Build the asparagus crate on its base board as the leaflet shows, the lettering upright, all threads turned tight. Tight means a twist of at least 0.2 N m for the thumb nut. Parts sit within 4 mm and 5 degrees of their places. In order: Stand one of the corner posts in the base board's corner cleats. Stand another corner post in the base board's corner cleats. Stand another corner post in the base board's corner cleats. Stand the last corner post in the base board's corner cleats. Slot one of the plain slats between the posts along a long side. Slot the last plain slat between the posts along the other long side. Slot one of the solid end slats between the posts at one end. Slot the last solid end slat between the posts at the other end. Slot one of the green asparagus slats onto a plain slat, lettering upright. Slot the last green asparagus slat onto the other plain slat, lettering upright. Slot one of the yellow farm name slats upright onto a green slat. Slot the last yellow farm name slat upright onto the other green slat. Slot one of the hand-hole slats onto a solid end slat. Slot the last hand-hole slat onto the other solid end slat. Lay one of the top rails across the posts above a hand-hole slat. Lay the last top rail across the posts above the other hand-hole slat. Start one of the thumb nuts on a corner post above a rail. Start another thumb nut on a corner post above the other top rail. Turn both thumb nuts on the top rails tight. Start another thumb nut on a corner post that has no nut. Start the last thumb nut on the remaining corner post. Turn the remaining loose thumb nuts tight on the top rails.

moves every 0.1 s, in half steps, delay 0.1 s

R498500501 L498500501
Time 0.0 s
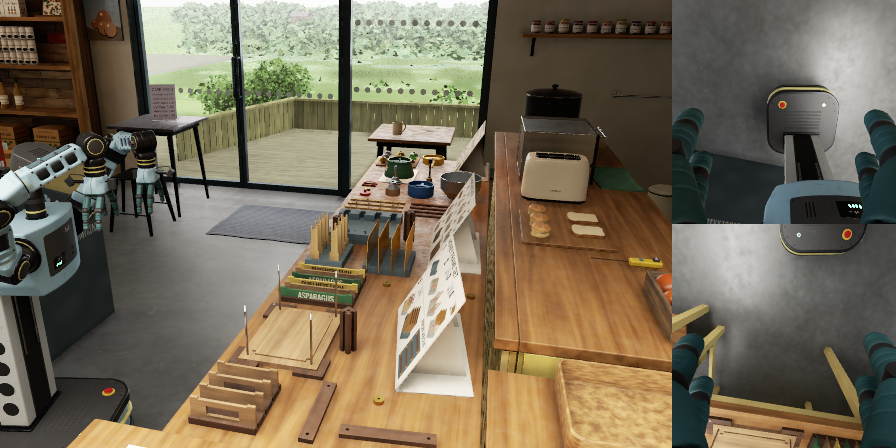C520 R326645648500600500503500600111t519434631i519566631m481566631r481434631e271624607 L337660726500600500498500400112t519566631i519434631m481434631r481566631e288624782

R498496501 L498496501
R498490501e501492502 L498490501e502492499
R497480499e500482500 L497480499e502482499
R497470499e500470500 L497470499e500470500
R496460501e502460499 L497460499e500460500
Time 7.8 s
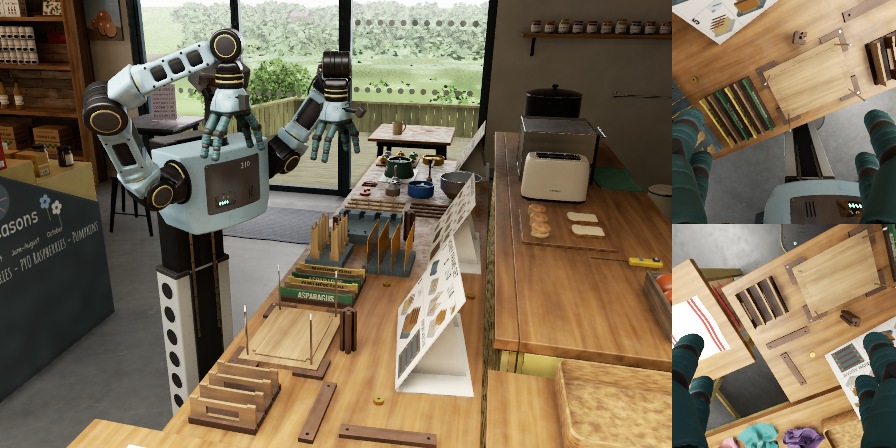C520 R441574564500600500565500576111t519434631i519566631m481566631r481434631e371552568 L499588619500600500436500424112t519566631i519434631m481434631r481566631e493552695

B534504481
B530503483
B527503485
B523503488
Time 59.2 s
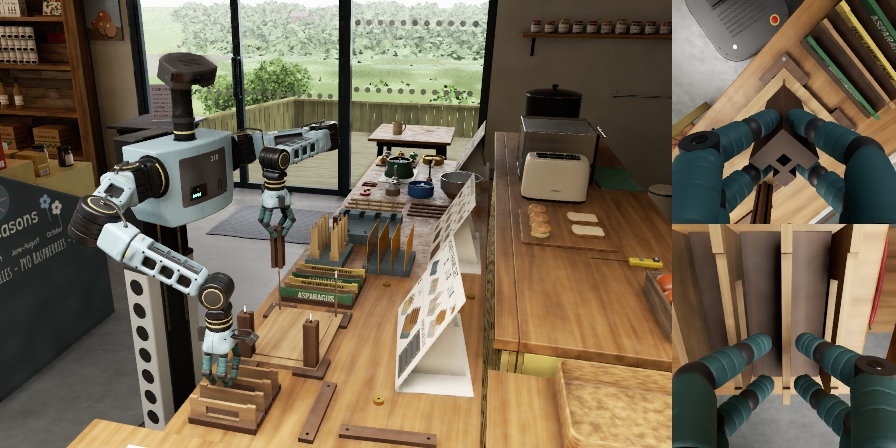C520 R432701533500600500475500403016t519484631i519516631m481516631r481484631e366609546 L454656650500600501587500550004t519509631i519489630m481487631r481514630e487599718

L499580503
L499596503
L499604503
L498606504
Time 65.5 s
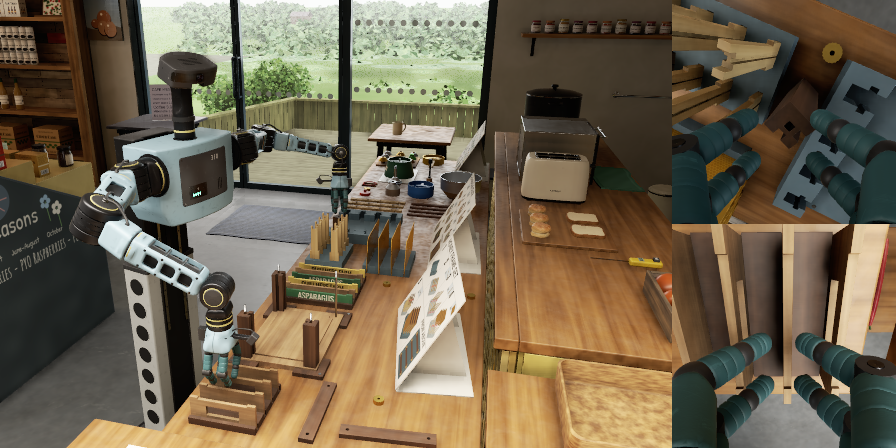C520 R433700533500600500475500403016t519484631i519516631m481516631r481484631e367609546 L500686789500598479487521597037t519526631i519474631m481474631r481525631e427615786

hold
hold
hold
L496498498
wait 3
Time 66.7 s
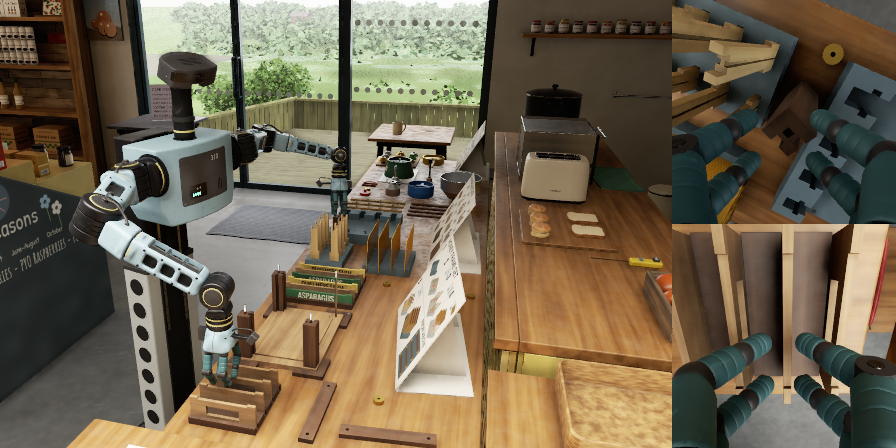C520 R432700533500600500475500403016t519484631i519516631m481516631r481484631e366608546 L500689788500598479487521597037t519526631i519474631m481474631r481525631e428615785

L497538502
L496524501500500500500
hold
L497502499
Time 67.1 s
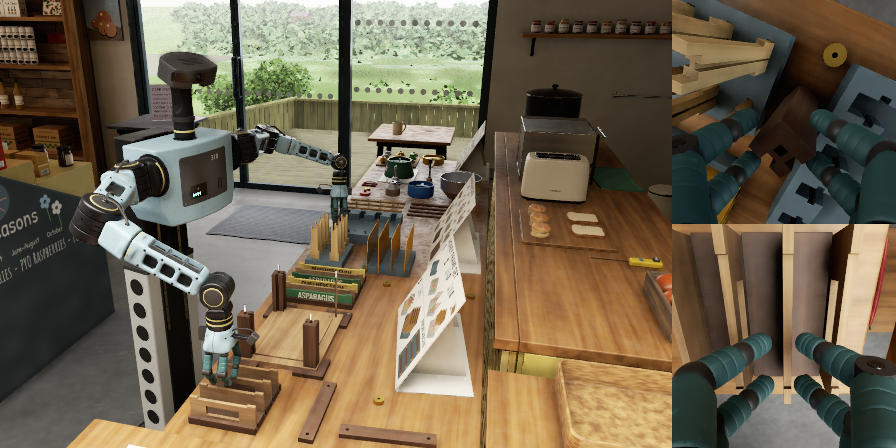C520 R433700533500600500475500403016t519484631i519516631m481516631r481484631e366608546 L500695789499598479487521597037t519526631i519474631m481474631r481525631e430615785

Lt500495500i500505500m500505500r500496500
hold
Lt500495500i500505500
Lt500495500i500505500m500505500r500496500
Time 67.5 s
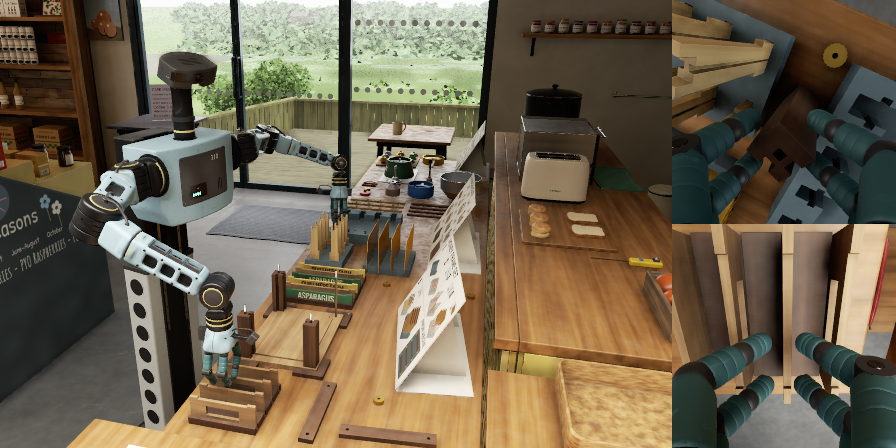C520 R432700533500600500475500403016t519484631i519516631m481516631r481484631e366608546 L500696788499598479487521597030t519523631i519477631m481477631r481523631e430615785

Lt500495500i500505500m500505500r500496500
Lt500495500i500505500r500496500
Lt500495500i500505500m500505500r500496500
Lt500495500i500505500m500505500r500496500
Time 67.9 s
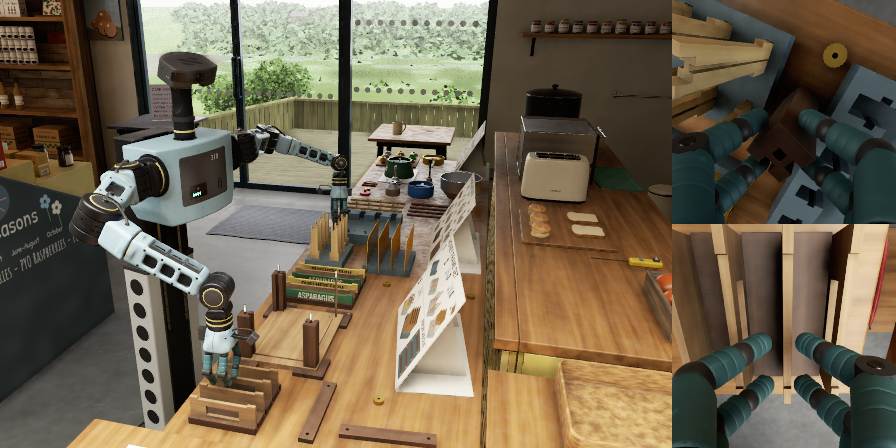C520 R432700533500600500475500403016t519484631i519516631m481516631r481484631e366608546 L500696788499598479487521597019t519517631i519482631m481482631r481519631e430615785

Lt500495500i500505500r500496500
Lt500495500i500505500m500505500r500496500
Lt500497499i500504499m500504499r500497499
Lt500494497i500511495m500512495r500490496
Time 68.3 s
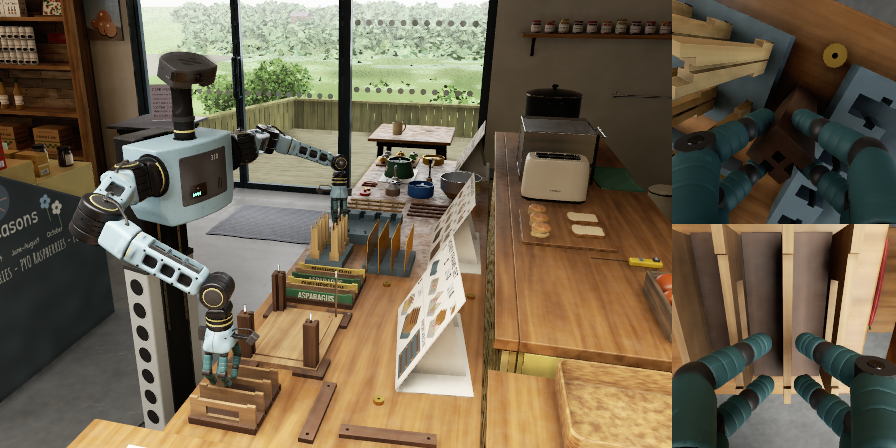C520 R432700533500600500475500403016t519484631i519516631m481516631r481484631e366608546 L500696788499598479487521597011t519513632i519486632m481485631r481516631e430615785

Lt500489494i500518491m500518491r500483492
Li500519491m500520491r500481492
Li500516492
Li500515493r500481491
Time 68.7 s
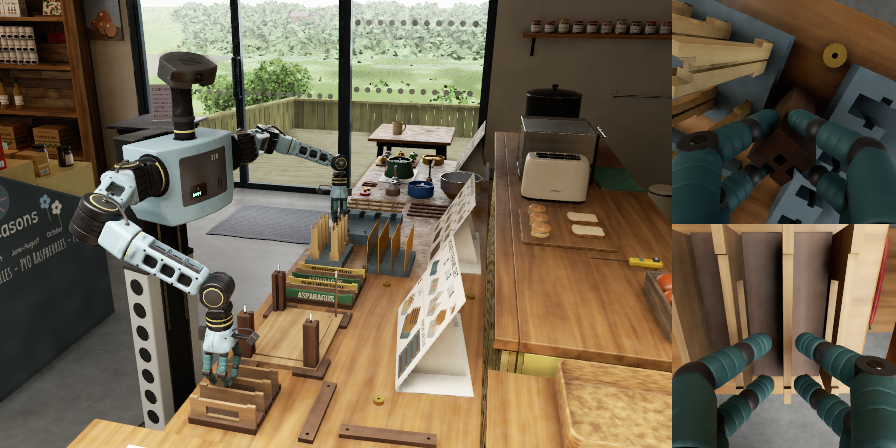C520 R433700533500600500475500403016t519484631i519516631m481516631r481484631e366609546 L500696789499598479487521597004t519510630i519489630m481487631r481515630e430615785

Lm500518492
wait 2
L497480499e494504502
L497458499e485500503
L499424498e481494503
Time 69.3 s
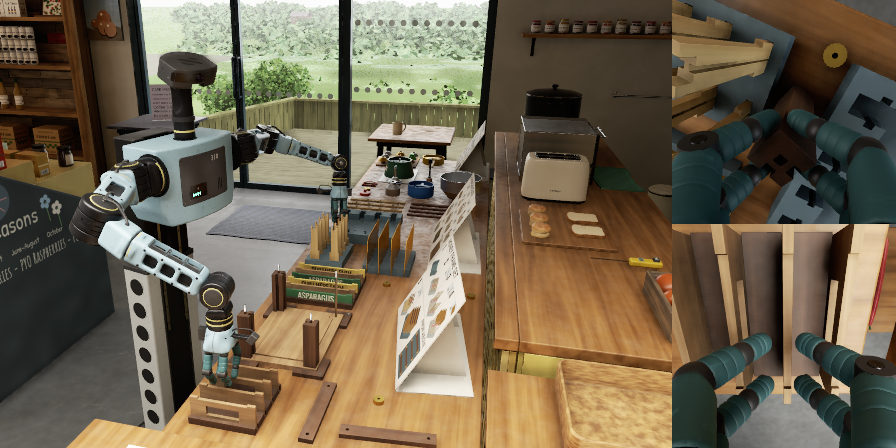C520 R433700533500600500475500403016t519484631i519516631m481516631r481484631e366609546 L500695788499598479487521597004t519510629i519490630m481487631r481515630e430616785

L499394498e481490503
L498372497500502500500
L497362492500504500500
L497358488500506500500
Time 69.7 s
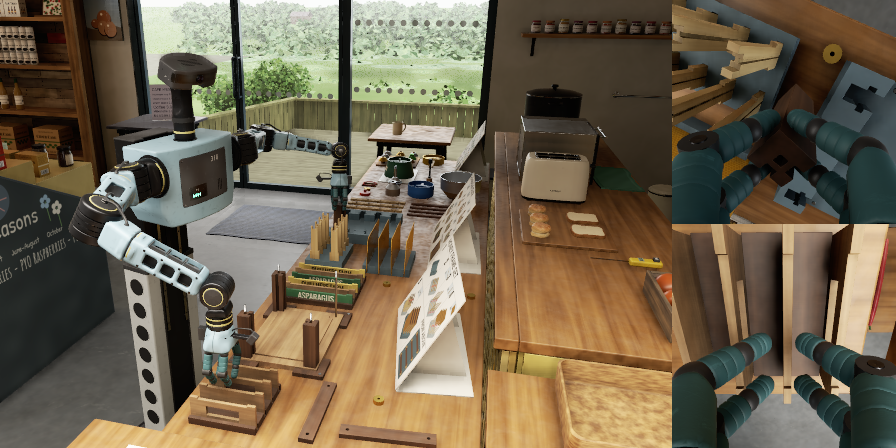C520 R432700533500600500475500403016t519484631i519516631m481516631r481484631e366609546 L500681788500598479487520597004t519510629i519490630m481487631r481515630e426614786

L498356479499510498500e498484501
L498360468501516497500e510486500
L498370451502526496500t499493497i500514493m500518491e508478502
L497404417503542493500e510478500
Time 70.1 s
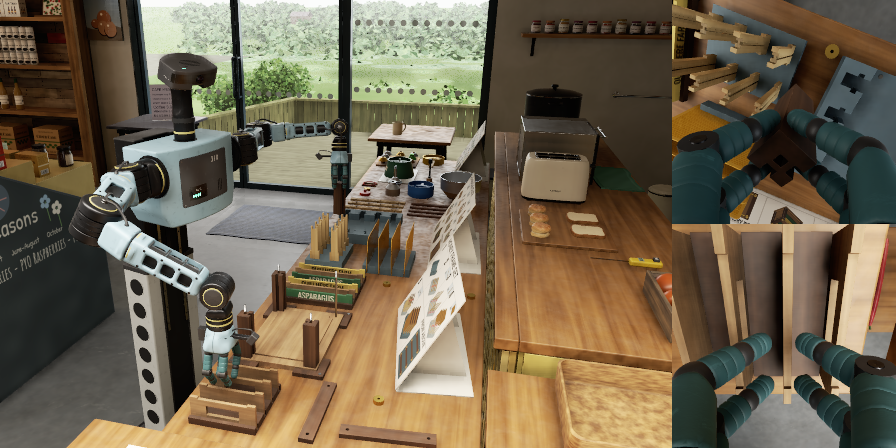C520 R432700533500600500475500403016t519484631i519516631m481516631r481484631e366609546 L500658786500598480492520598004t519510629i519490630m481487631r481515630e425611786

L496444387506558491500
L496476365506568491500
L496490355507574488500
L497498352505576489500i501513494
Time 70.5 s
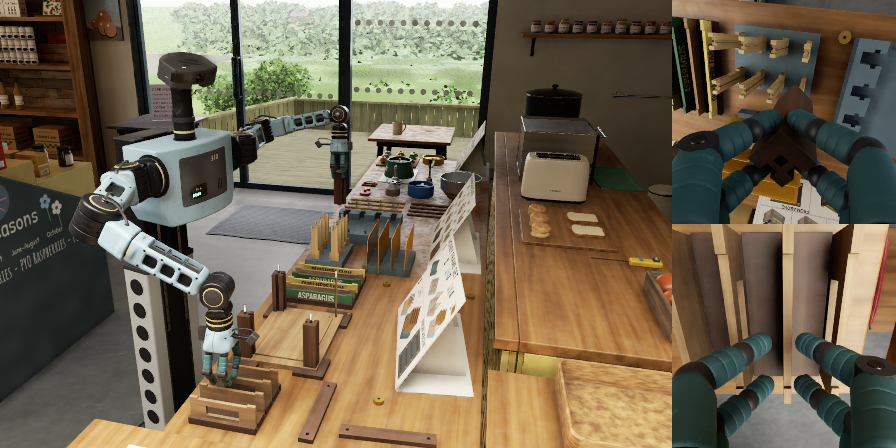C520 R432700533500600500475500403016t519484631i519516631m481516631r481484631e366609546 L500646770499599484520516597004t519510629i519490630m481487630r481515630e426608786

L496500351506576491500e553502493
L495500354504576492500e564504488
L495500354504576492500
L497500352504578492500
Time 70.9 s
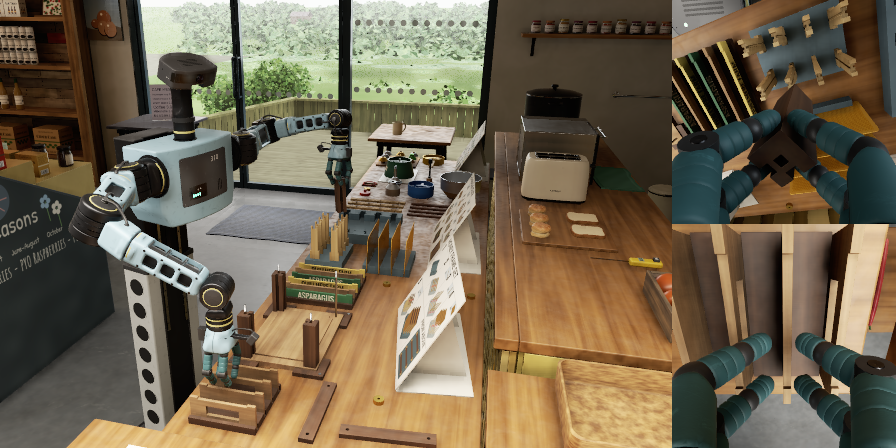C520 R432700533500600500475500403016t519484631i519516631m481516631r481484631e366609546 L500646747499599489558510581004t519510629i519490630m481487630r481515630e433608785

L496500351504578495500
L496500351504578495500
L496502351505578497500
L494502352505578497500
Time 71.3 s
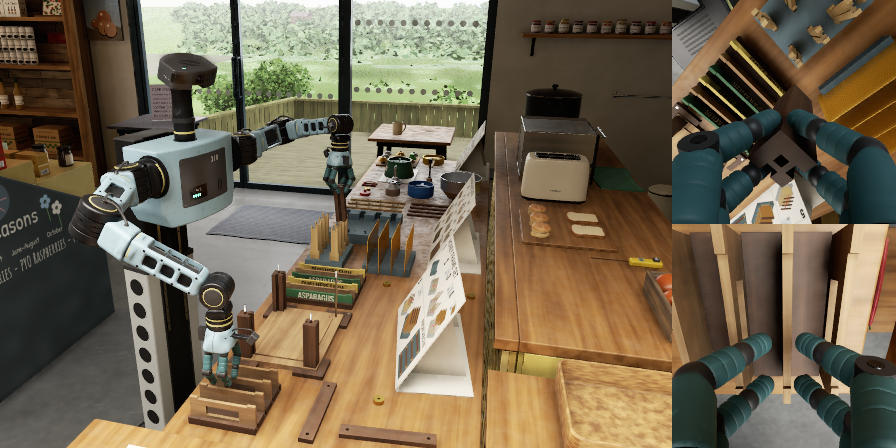C520 R432700533500600500475500403016t519484631i519516631m481516631r481484631e366609546 L499646723498600493587505549004t519510629i519490630m481487630r481515630e448607780

L494502352503576498500
L496500351503576498500e609492404
L496500351503576498500e605488391
L496500351504578499500e598488378
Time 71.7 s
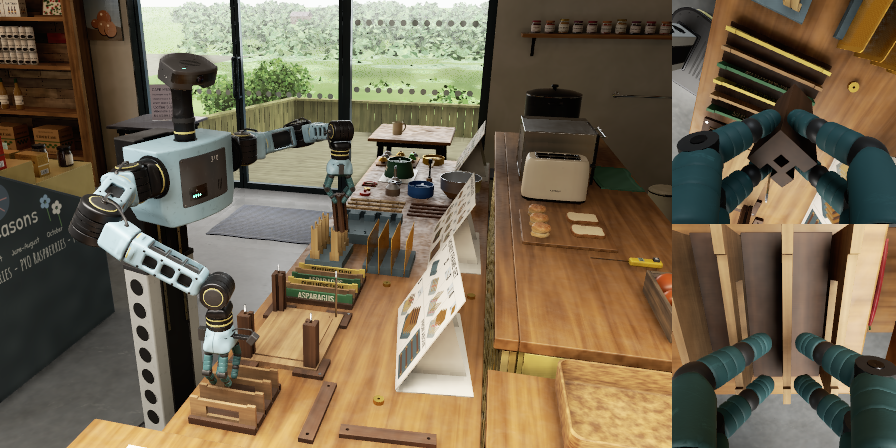C520 R433700533500600500475500403016t519484631i519516631m481516631r481484631e366609546 L499646700497600498600503509004t519510629i519490630m481487630r481515630e466607768

L494500352504578499500e587490368
L494500352503578501500e574490363
L494500352503578501500
L494500352504576502500t499493498i501512495m501519491r501481491
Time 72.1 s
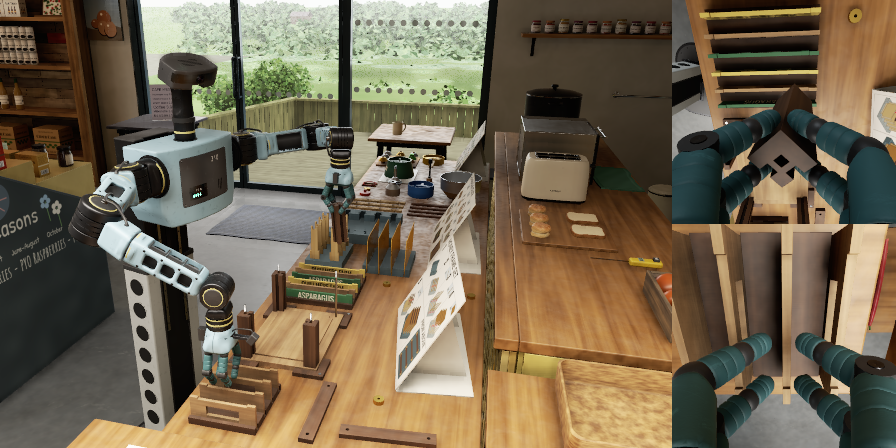C520 R433700533500600500475500403016t519484631i519516631m481516631r481484631e366609546 L499647676496600502594504466004t519510629i519490630m481487630r481515630e481605747

L495500354504576502500
L494504359503574505500
L495510371502568503500
L495518400502554503500
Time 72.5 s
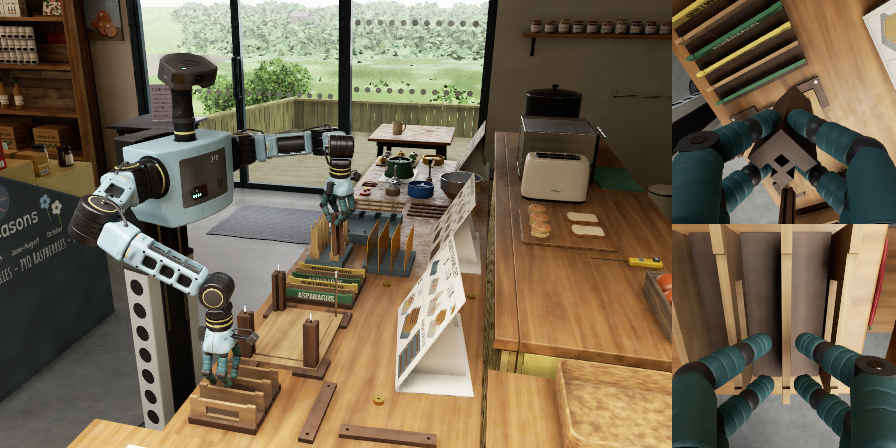C520 R432701533500600500475500403016t519484631i519516631m481516631r481484631e366609546 L498647652496600507572508431004t519510630i519490630m481487630r481515630e488604723

L495524431500538500500
L497520463i501512494m501519491r501480490
hold
hold
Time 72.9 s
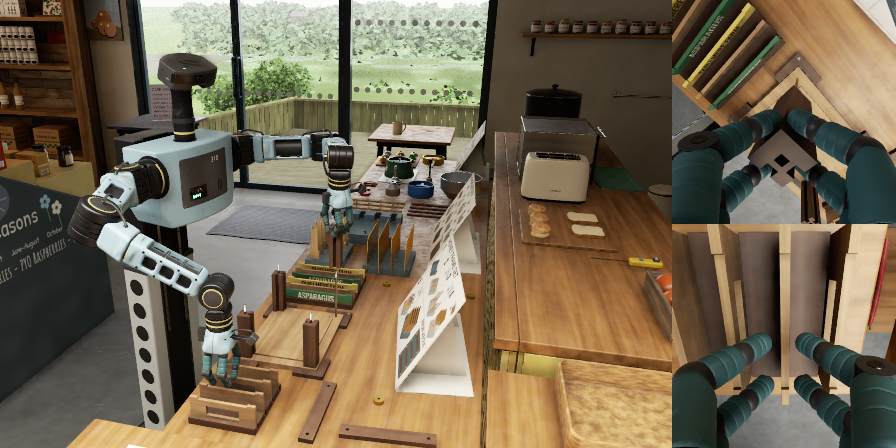C520 R432701533500600500475500403016t519484631i519516631m481516631r481484631e366609546 L498650638496599510552511415004t519510630i519490630m481487630r481515630e487605709

hold
hold
Li501512495m501519491r501480490
hold
L499500506
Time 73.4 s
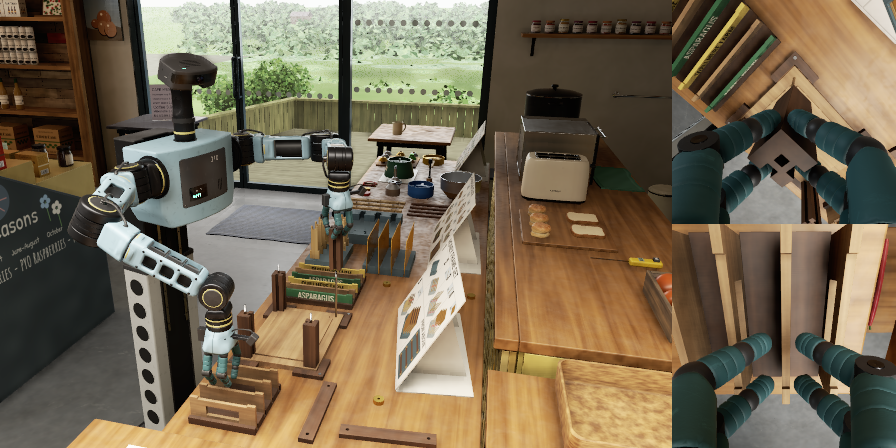C520 R432701533500600500475500403016t519484631i519516631m481516631r481484631e366609546 L498651638497600509551510415004t519510630i519490630m481487630r481515630e487605708

hold
hold
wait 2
L499502506499500503500
L499504506499502506500
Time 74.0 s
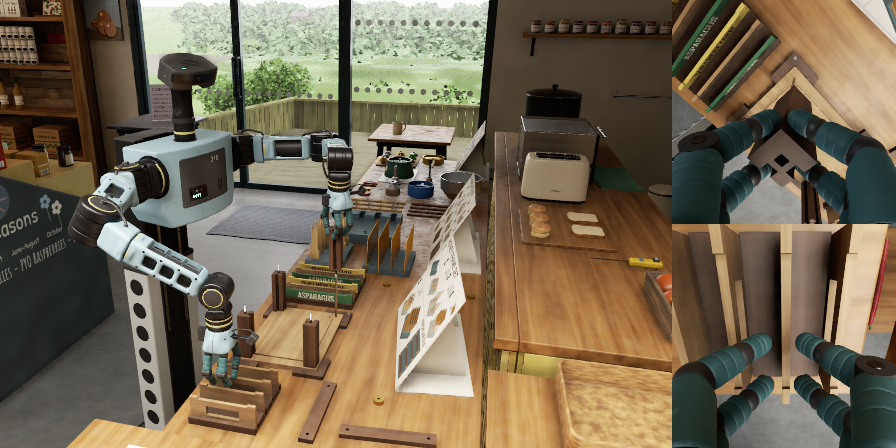C520 R432701533500600500475500403016t519484631i519516631m481516631r481484631e366609546 L498651638497600509551510415004t519510630i519490630m481487630r481515630e487605708

L498508508499502506500i501512495m501519491r501480490
L497508507499502506500i501512495m501519491r501480490
L499508506i501512495m501519491r501480490
L498506504499500503500i501512495m501519491r501480490
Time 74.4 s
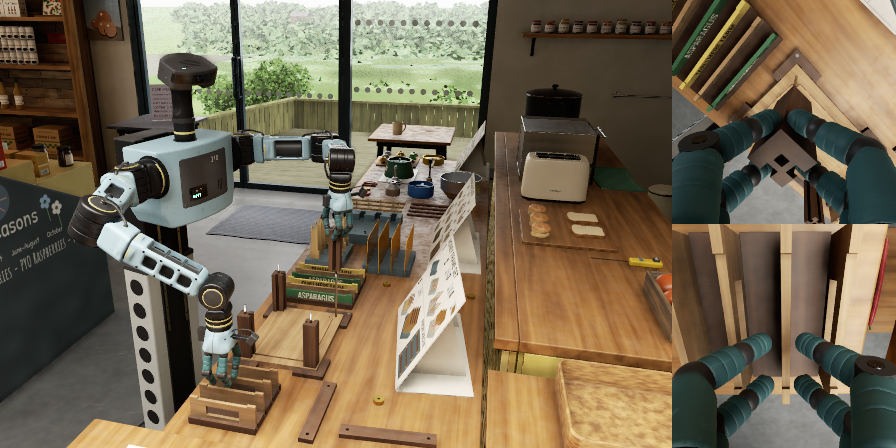C520 R432701533500600500475500403016t519484631i519516631m481516631r481484631e366609546 L498652638494599509550511414004t519510630i519490630m481487630r481515630e488606709

L499506503i501512495m501519491r501480490
L499508503i501512495m501519491r501480490
L499512503i501512495m501519491r501480490
L498516504i501512495m501519491r501480490
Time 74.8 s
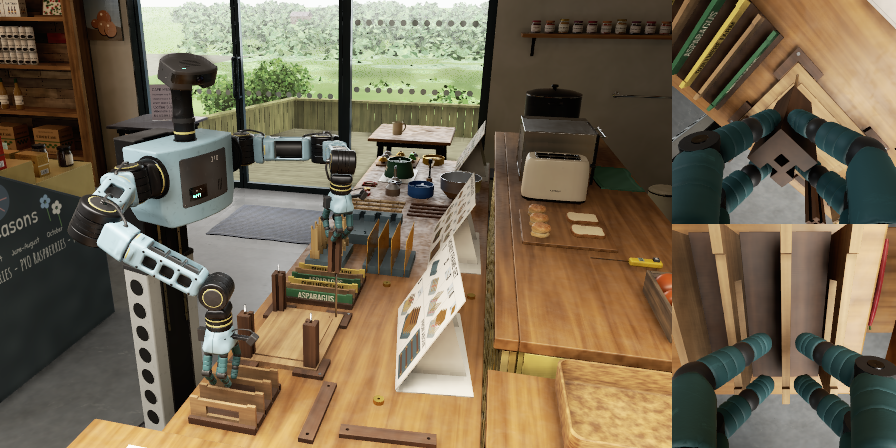C520 R432701533500600500475500403016t519484631i519516631m481516631r481484631e366609546 L498653639493599509550511414004t519510630i519490630m481487630r481515630e488607709

L498512504i501512495m501519491r501480490
Lt499494498i501512495m501519491r501480490
Li501512494m501519490r501480490
Li501512495m501519491r501480491
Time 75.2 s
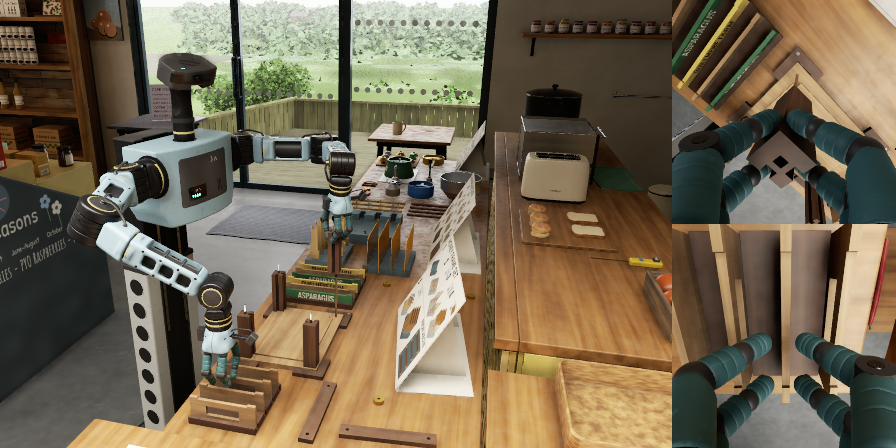C520 R432700533500600500475500403016t519484631i519516631m481516631r481484631e366609546 L497654638493599508550511414003t519509630i519490630m481487630r481514630e488607709

Li501512495m501519491r501481491
Li501511495m501519491r501481491
L499504506i501511495m501519491r501481491
L501496504i501511495m501519491r501481491
L501490504i501511495m501520491r501481491
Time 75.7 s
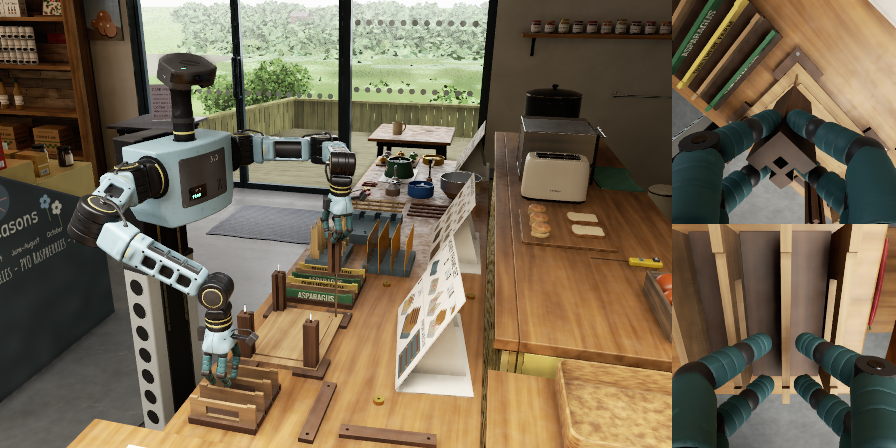C520 R432701533500600500475500403016t519484631i519516631m481516631r481484631e366609546 L498654638493599508550511414003t519509630i519490630m481486630r481514630e488607709

L499482503i501511495m501520491r501481491
L498480504i501511495m501519491r501480490
Li501511495m501519491r501480490
Li502511495m501520491r501480490
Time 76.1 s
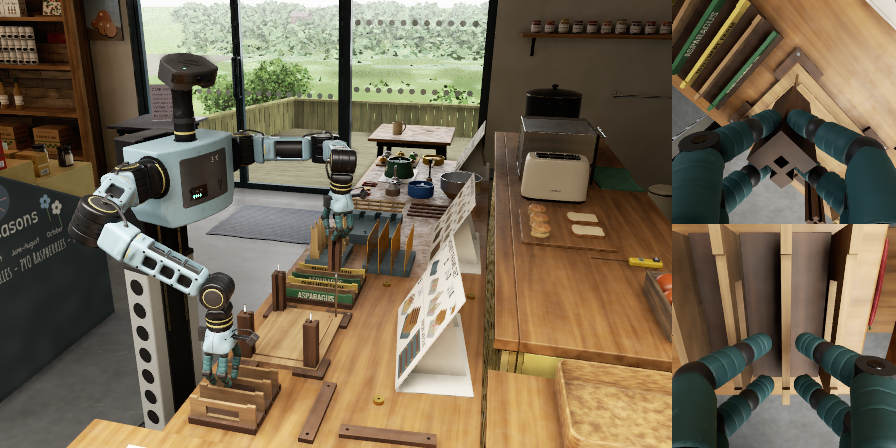C520 R432701533500600500475500403016t519484631i519516631m481516631r481484631e366609546 L498652639493599509550511414003t519510630i519490630m481486630r481514630e488606709

Li502511495m501520491r501480490
L499498503i502511495m501520491r501480490
Li502511495m501520491r501480490
Li502511495m501520491r501480490
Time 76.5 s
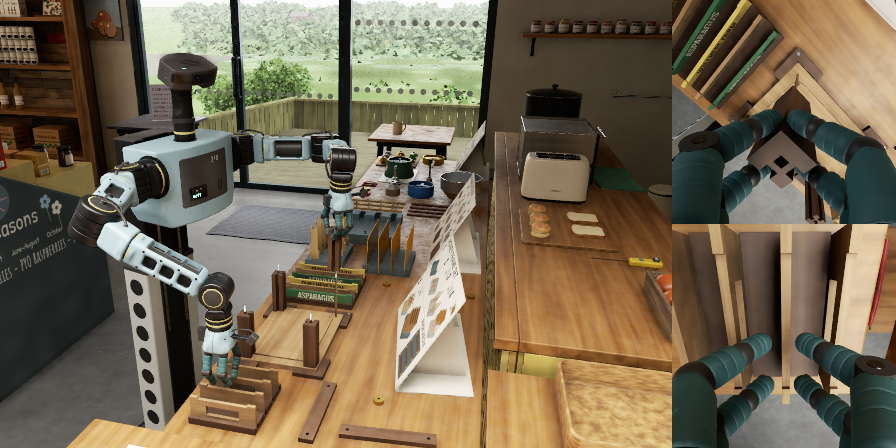C520 R432701533500600500475500403016t519484631i519516631m481516631r481484631e366609546 L498652639493599509550511414003t519510630i519490630m481486630r481514630e488606709

L499500503499500498500i502511495m501520490r501480490
L501502504495500496500i502511495m501520490r501480490
L502504506i502511495m501520490r501480490
L503504508495500496500i502511495m501520491r501480490
L502504506i502511495m501520491r501480490
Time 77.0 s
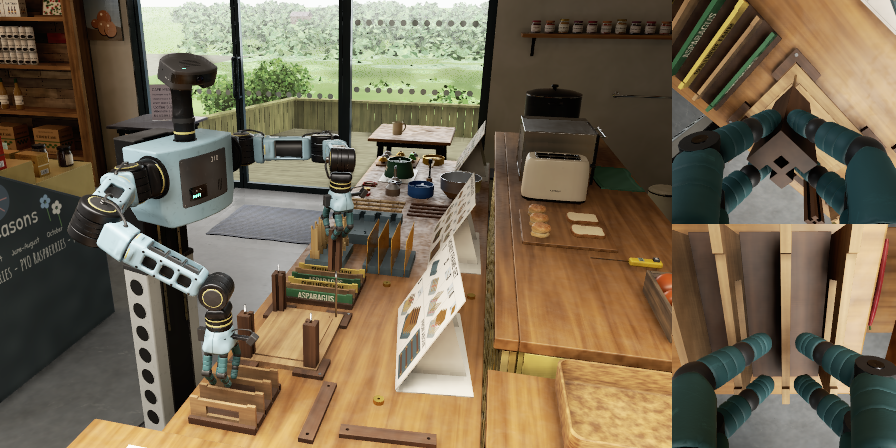C520 R432701533500600500475500403016t519484631i519516631m481516631r481484631e366609546 L498652639494600507550509414003t519510630i519490630m481486630r481514630e488606710

L501506504i502511495m501520490r501480490
L499506503499498498500i502511495m501520490r501480490
L499508503i502511495m501520490r501480490
L499512503i502511495m501520490r501480490
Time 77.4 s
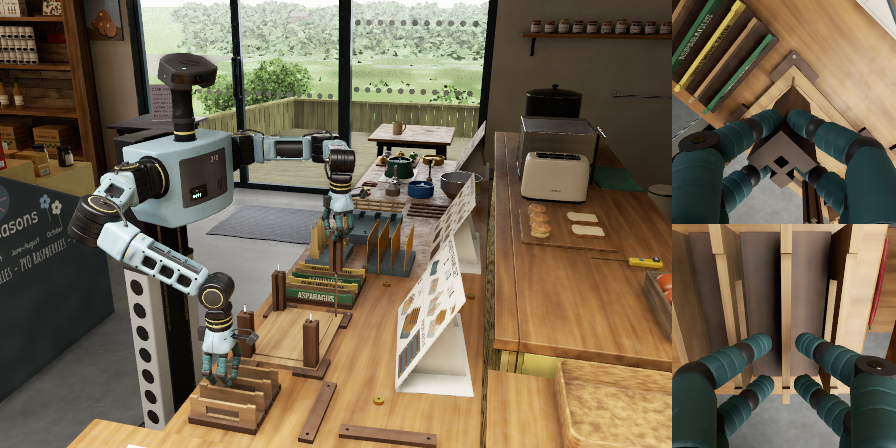C520 R432701533500600500475500403016t519484631i519516631m481516631r481484631e366609546 L498653639495600506550508414003t519510630i519490630m481486630r481514630e488607711

L498516504i502511495m501520490r501480490
L498514504i502511495m501520490r501480490
Li502511495m501519491r501480490
Li502511495m501519491r501480490
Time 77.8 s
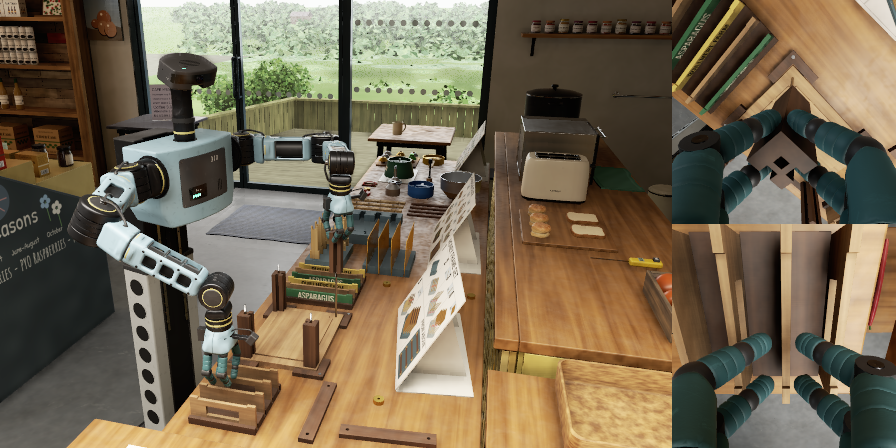C520 R432700533500600500475500403016t519484631i519516631m481516631r481484631e366609546 L498655639496600506551507414003t519510630i519490630m481487630r481514630e488607711

R501500502 Li502510496m501519491r501480491
Li502510496m501519491r501480491
Li502510496m501520491r501481491
L499506503i502510496m502520491r501481491
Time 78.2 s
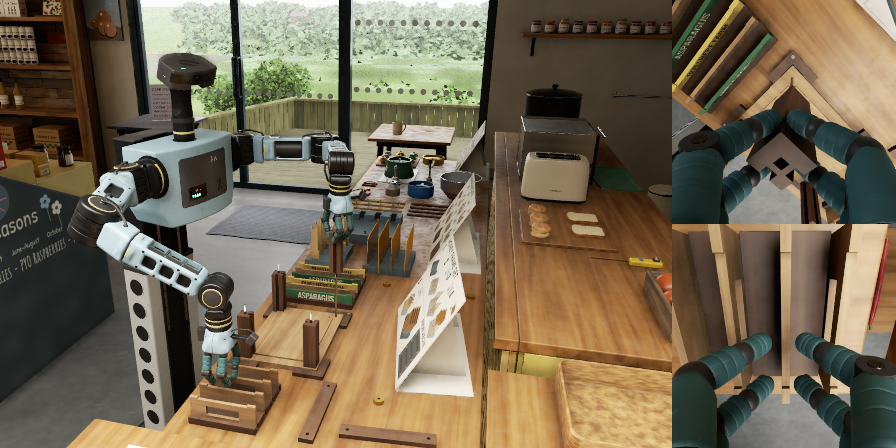C520 R432701533500600500475500403016t519484631i519516631m481516631r481484631e366609546 L498655639496600505551507414003t519509630i519491630m481486630r481514629e488607711

L499498503i502510496m502520491r501481491
L499490503i502510496m502520491r501481491
L499484503i502511496m502520491r501481491
L498480504i502511495m502520490r501481490
Li502511495m502520490r501481490
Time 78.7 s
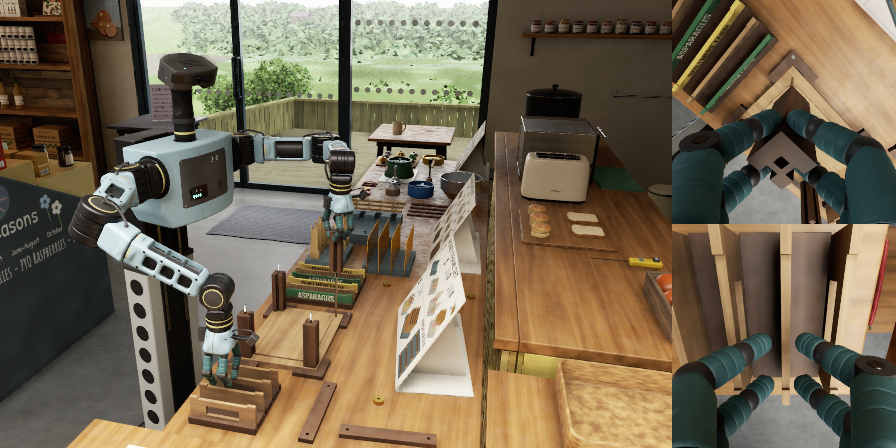C520 R433701533500600500475500403016t519484631i519516631m481516631r481484631e366609546 L499653639495600506551507414003t519510630i519490630m481486630r481514629e488607711

Lt499494497i502511495m502520491r502481491
Li502511495m502520491r502480491
Li502511495m502520491r502480491
Li502511495m502520491r502480491
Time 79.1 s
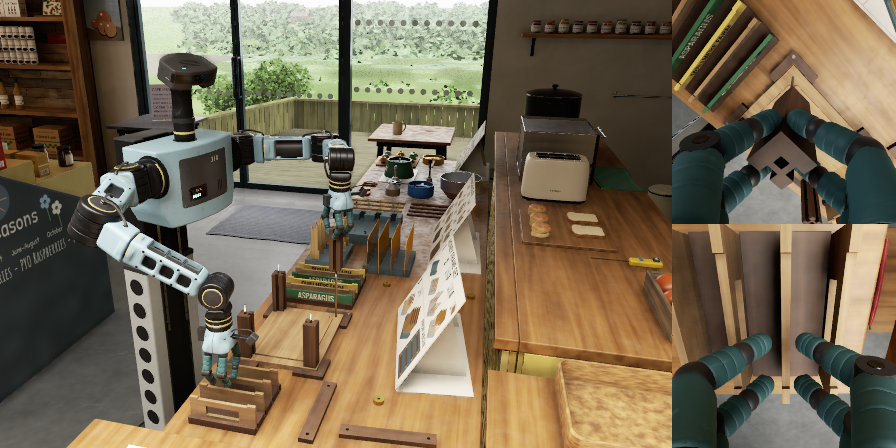C520 R432701533500600500475500403016t519484631i519516631m481516631r481484631e366609546 L498652639496600506551507414003t518510630i519491630m481486630r481514629e488606711

Li502510495m502520491r502480491
L499500503502502499500i502510495m502520491r502480491
L499502503504502499500i502510496m502520491r502480491
L498502501506502498500i502510496m502520491r502480491
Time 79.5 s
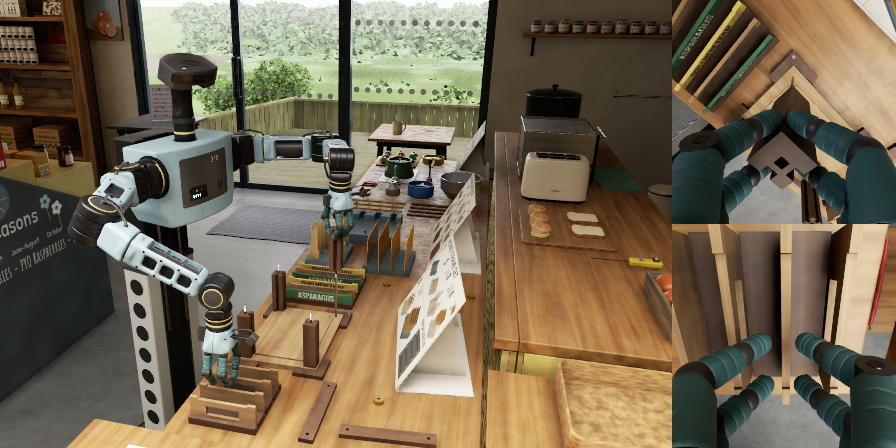C520 R432701533500600500475500403016t519484631i519516631m481516631r481484631e366609546 L498652639496600506550508414003t518510630i519491630m481486630r481514630e488606711

L498504501i502510496m502520491r501480491
L498508501504500499500i502511496m502520491r501480491
L499512503i502511495m502520491r501480491
L499516503i502511495m502520491r501480491
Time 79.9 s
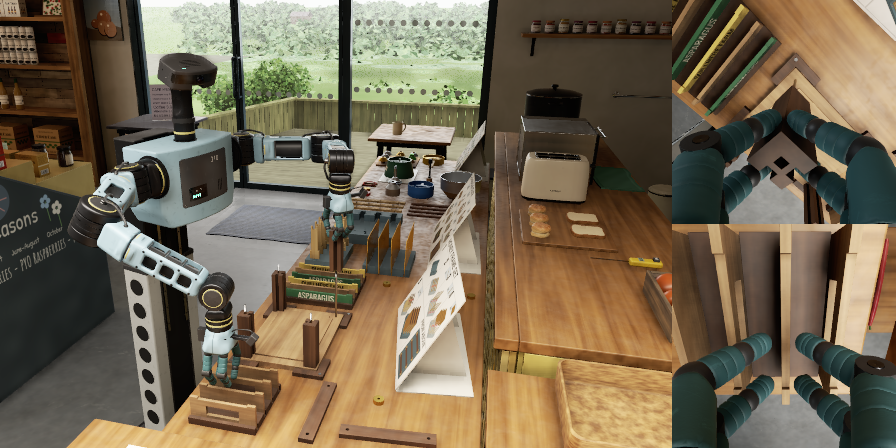C520 R432701533500600500475500403016t519484631i519516631m481516631r481484631e366609546 L498653639496599509550510414003t518510630i519491630m481486630r481514630e488606709

L499518503i502510495m502520491r501480491
Li502510495m502520491r501480491
Li502510495m502520490r501480490
L498502504i502510495m502520490r501480490
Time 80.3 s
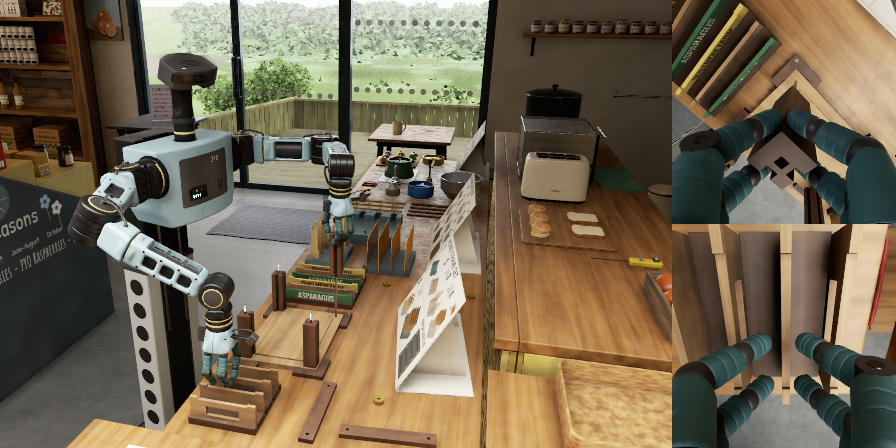C520 R432701533500600500475500403016t519484631i519516631m481516631r481484631e366609546 L499656639496599510550510414003t518510630i519491630m481487630r481514630e488607709

Li502510496m501520491r501480491
Li502510496m501520491r501480491
Li502510496m501520491r501480491
L499508503i502510495m501520490r501480490
L499522503i502511495m501520490r501480490
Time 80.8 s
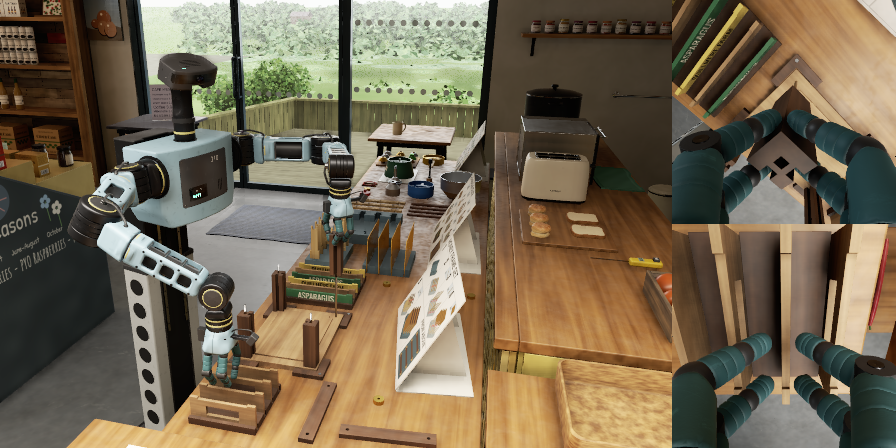C520 R432701533500600500475500403016t519484631i519516631m481516631r481484631e366609546 L499656639496599510550510414003t518510630i519491630m481486630r481514630e488607709

L499546503i502511495m501520490r501480490
L499570503i502510496m501520491r501480491
L499590503i502510496m501520491r501480491
L498602504i502510496m501520491r501480491
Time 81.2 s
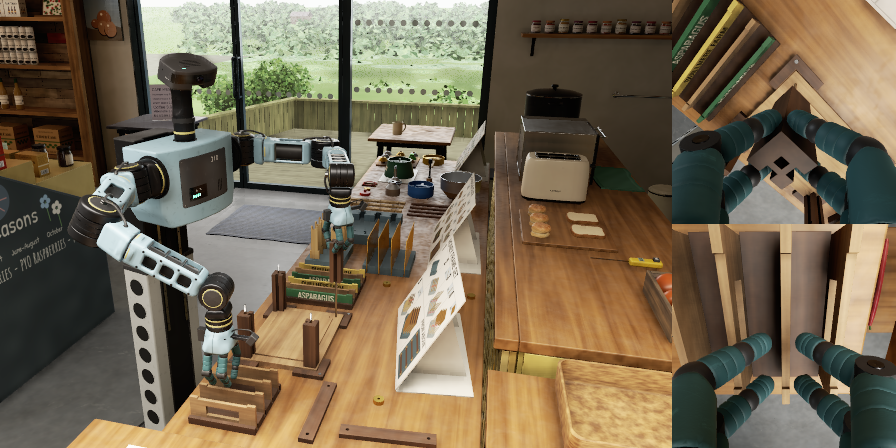C520 R432701533500600500475500403016t519484631i519516631m481516631r481484631e366609546 L499664639496599510550511414003t518510630i519491630m481487630r481514630e488610709

L498604504i502511495m501520491r501480491
L498604504i502511495m501520491r501480491
L499594503i502510495m501520490r501480491
L499578503i502510495m501520490r501480491
